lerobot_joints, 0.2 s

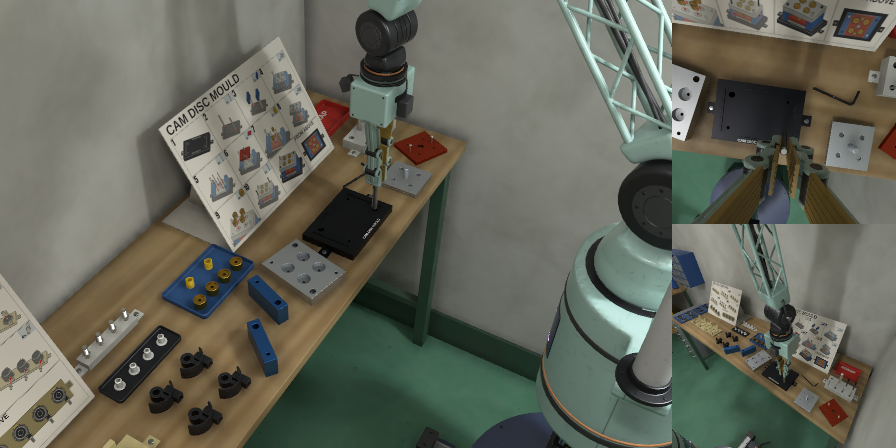R joints 13 36 130 1 13 -14, 591 -129 120, 1 0 -100, 0 -100 0, 11. Torso joints 162. Camera 54 994 1122, 36 -64 -68, -87 -50 1
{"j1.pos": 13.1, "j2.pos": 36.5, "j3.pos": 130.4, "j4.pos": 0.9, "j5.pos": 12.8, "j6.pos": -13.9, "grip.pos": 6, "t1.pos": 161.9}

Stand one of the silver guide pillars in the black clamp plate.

{"j1.pos": 13.1, "j2.pos": 36.7, "j3.pos": 130.4, "j4.pos": 0.8, "j5.pos": 12.6, "j6.pos": -13.9, "grip.pos": 0, "t1.pos": 161.9}
